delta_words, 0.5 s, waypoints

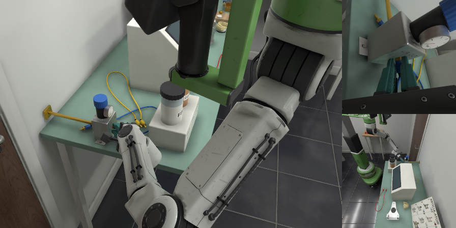R -154 729 729, -49 36 80, 14 -87 48, 13. Base. Camera 1644, 3 67 74, 100 -4 0

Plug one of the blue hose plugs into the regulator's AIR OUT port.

R right 2 near 1 ccw 1 tipleft 1 close 12 B500500500
